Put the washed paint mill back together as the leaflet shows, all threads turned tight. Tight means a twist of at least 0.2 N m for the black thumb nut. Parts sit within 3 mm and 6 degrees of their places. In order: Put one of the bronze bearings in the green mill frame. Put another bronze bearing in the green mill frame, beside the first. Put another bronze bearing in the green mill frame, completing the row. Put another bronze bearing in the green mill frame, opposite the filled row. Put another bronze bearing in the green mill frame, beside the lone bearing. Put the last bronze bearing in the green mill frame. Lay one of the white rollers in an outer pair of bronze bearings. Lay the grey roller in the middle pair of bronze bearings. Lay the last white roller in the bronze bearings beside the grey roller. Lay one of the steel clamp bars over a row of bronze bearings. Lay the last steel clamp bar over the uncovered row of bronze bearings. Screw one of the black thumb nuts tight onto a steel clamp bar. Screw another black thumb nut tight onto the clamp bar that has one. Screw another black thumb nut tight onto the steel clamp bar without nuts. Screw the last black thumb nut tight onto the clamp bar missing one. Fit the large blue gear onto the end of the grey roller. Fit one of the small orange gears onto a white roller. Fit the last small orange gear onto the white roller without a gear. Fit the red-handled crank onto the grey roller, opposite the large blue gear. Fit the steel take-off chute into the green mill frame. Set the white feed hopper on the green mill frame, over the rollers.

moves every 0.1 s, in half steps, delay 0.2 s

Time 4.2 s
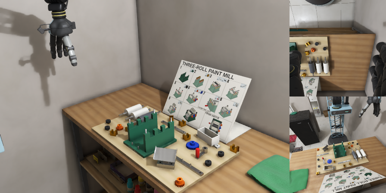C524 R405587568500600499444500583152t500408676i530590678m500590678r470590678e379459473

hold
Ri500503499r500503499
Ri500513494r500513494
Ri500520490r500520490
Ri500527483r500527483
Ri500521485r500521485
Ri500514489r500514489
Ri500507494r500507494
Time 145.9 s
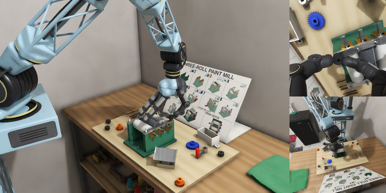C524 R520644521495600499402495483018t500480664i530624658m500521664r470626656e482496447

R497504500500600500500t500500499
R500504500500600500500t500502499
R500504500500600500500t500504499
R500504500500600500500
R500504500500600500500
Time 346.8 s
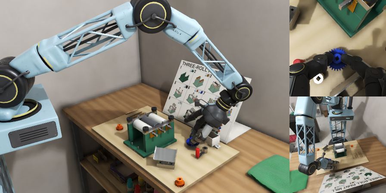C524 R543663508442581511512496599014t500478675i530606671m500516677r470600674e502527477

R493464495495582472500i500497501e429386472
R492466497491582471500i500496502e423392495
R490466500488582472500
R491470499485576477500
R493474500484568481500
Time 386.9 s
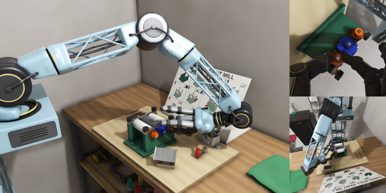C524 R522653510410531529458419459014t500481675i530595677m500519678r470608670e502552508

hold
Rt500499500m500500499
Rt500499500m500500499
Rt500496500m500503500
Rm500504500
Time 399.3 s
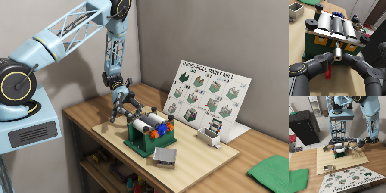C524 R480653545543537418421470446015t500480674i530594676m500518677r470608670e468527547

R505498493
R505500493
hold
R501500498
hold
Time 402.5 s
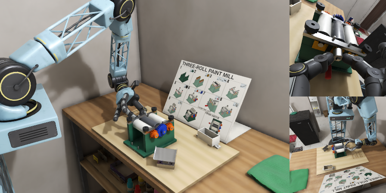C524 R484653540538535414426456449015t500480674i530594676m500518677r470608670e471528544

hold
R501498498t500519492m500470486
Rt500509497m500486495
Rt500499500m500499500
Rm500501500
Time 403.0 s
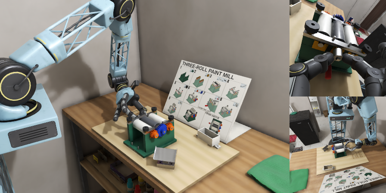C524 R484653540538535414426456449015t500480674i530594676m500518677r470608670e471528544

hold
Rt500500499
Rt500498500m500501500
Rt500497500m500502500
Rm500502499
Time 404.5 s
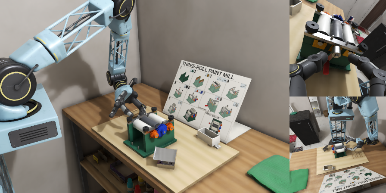C524 R481650543537537415425457449046t500465676i530623659m500534678r470618663e470525543

R513398475532532510500t500488500m500511500r500505496e505390381
R518406464535534510500t500488500m500512500
R523422453533534509500t500489500m500510500
R526436445531532505500m500507500
R529446442532530503500
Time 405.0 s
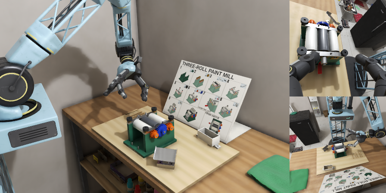C524 R482625541513560421417463458081t500447676i530624657m500552678r470624658e470498517

R528456439532530503500
R529466435532530500500
R531472436530530499500e451444409
R526474435530528496500
R527478434529528494500
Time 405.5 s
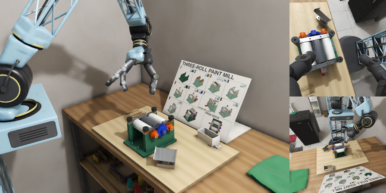C524 R489613525492581442408472473095t500440676i530624657m500558678r470625657e462478487

R528482432529528494500
R528486432529528494500
R528486429529526491500
R526488428528526488500
R527490426526528487500
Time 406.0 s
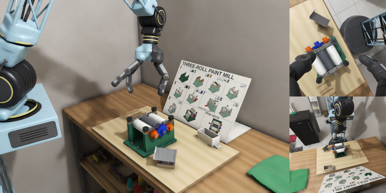C524 R497607506485595472402483494095t500440676i530624657m500558678r470625657e444464463

R528492422524526487500
R529492420525526486500
R530492423523524485500
R526494428519520487500
R524498438515516489500
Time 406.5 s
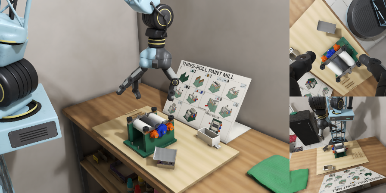C524 R504605489492600497401493515095t500440676i530624657m500558678r470625657e431459453

R518498454509512491500
R510500468506508495500
R504500483
R503500492501502498500
R502500497
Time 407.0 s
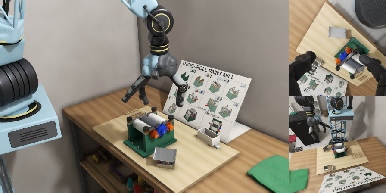C524 R510604474502599510404499528095t500440676i530624657m500558678r470625657e425458447

hold
hold
R499502502
R499508502e500508500
R500520500e500520500
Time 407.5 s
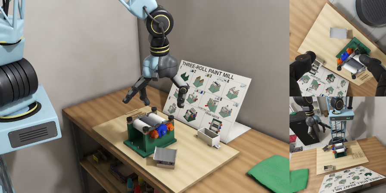C524 R510604473503599510404500529095t500440676i530624657m500558678r470625657e425457447

R500532500e498534499
R500542500e500542500
R500550500e504546498
R500552500e507546497
R500548500e504544498
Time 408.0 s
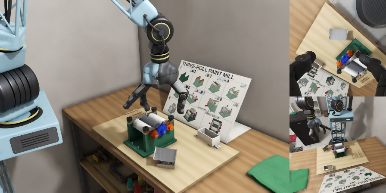C524 R510611473503599510404500529095t500440676i530624657m500558678r470625657e425464446

R500542500e500542500
R500540500e500542500
R500538500e497540500
R500540500e499540502
R500540500e500540500
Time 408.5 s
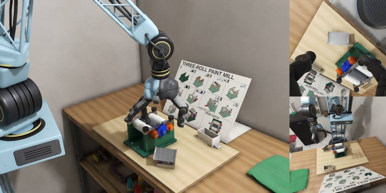C524 R510624473503599510404500529095t500440676i530624657m500558678r470625657e426476446

R500542500e501540498
R500538500e499540502
R500538500e499540502
R500538500e497540500
R500540500e500542500
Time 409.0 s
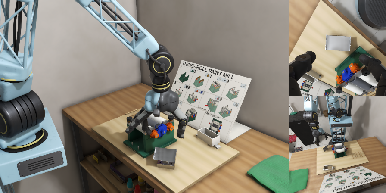C524 R510636473503599510404500529095t500440676i530624657m500558678r470625657e426489446

R500542500e500542500
R500540500e500542500
R500534500e493538503
R500522500e489532505
hold
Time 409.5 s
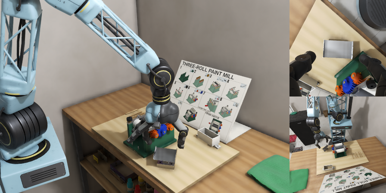C524 R510647473503599510404500529095t500440676i530624657m500558678r470625657e426500446

hold
R500502500
hold
hold
R499510502
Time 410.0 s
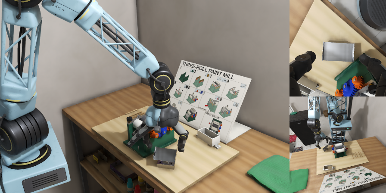C524 R510649473503599510404500529095t500440676i530624657m500558678r470625657e425502447

R499520502
R499530502
R499534502499500502500e529514479
R500532500e527514475
R501524498e521512481
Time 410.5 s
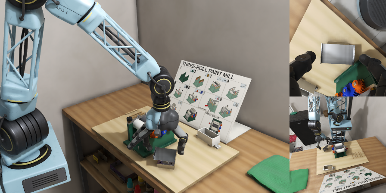C524 R510654474503599510404500529095t500440676i530624657m500558678r470625657e430505444

R499516502
R499510502
R500504500
hold
hold
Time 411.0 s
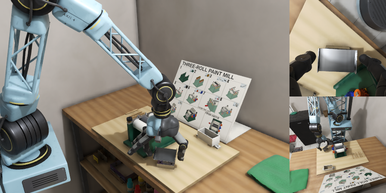C524 R510659474502600510404499528095t500440676i530624657m500558678r470625657e433506441

Rt500504500m500497500
Rt500508500m500493500
Rt500511500m500490500
Rt500509500m500489500
Rt500499500m500495500
Rt500503499m500493499r500499501
Rt500513498i500494505m500479497r500495504
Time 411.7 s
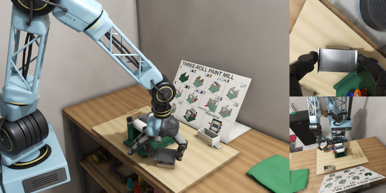C524 R510659474502600510404499528081t500446676i530624657m500550678r470625657e433506441

Rt500523497i500493506m500467493r500493506
Rt500524497i500492506m500464492r500493506
Rt500526496i500492506m500462491r500492506
Ri500492506r500492506
Ri500492505m500461491r500492506
Ri500492505r500492505
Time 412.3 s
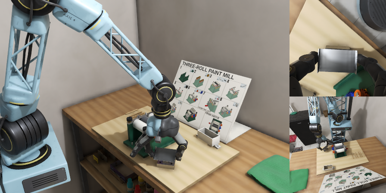C524 R510659474502600510404499528077t500448676i530613666m500549678r470614666e433506441

Ri500492505r500492505
R500500500i500492505
Ri500492505r500494503e502504484
Re501506474
Ri500496502r500495502e502508472
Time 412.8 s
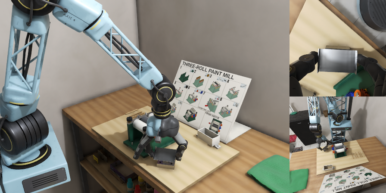C524 R510659474502600510404499528077t500448676i530602673m500549678r470604672e433506441

Ri500499500r500495502
Rr500495502e501506474
Ri500499500e503510468
Ri500497501e503510468
Re502508472
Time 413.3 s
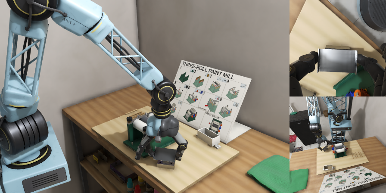C524 R510659474502600509404499529077t500448676i530597675m500549678r470596675e434508435

Re502510472
Re504510471
Re504510471
Re504512471
Re502512470
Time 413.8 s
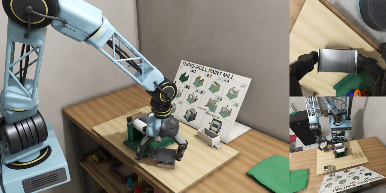C524 R510659473502600509404499528077t500448676i530595676m500549678r470595676e434511427

Re502514470
Re502514470
Re503514468
Re504516466
Re504516466
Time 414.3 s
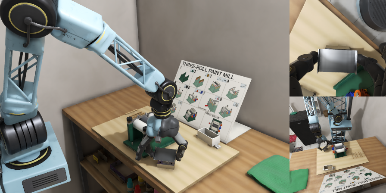C524 R510659474502600510404499528077t500448676i530595676m500549678r470595676e436515419

Re503518468
Re504520466
Re504520466
Re505522465
Re505524465
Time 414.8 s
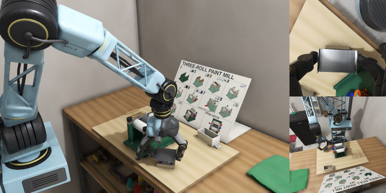C524 R510659474502600510404499528077t500448676i530595676m500549678r470595676e437520410

Re505524465
Re507526463
Re507528463
Re507528463
Re508530464
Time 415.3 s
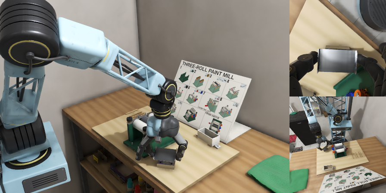C524 R510659473502600510404499528077t500448676i530595676m500549678r470595676e439528398

Re508532464
Re508534464
R500500500502502501500e508536464
Re508538464
R500500500500500500500e510540465
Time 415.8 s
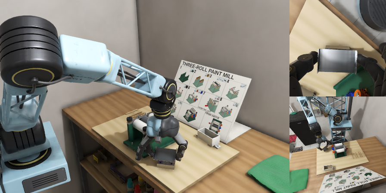C524 R510659473502599510404499529077t500448676i530595676m500549678r470595676e442537388

Re511540466
Re511542466
Re510544468
Re512546469
Re512546469
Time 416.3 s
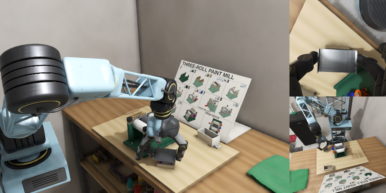C524 R510659473502599510404499529077t500448676i530595676m500549678r470595676e444546381

R499500502e512548472
Re512550472
Re513550475
R500500500e512548476
R500492500e506530485
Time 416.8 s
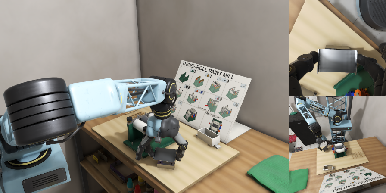C524 R510659473502599510404499529077t500448676i530595676m500549678r470595676e448560373

R500482500
R498456503
R497430505500502500500
R489402509500510500500e470452511
R481382516500520500500e463440518
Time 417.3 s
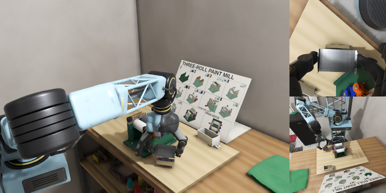C524 R510653474502599510404499529077t500448676i530595676m500549678r470595676e448564370

R474376526500526500500e460430528
R471378531500528500500e459426534
R462384540500530500500e458424539
R454390548499532502500
R440410561499532502500
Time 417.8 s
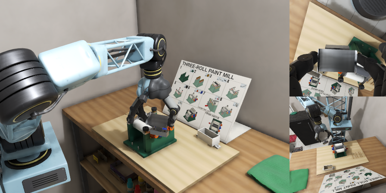C524 R504622480505599509412500548077t500448676i530595676m500549678r470595676e438548376

R428438574500530500500
R422486580502530501500
R426534577500528503500
R444578558500522503500
R462606540502516501500
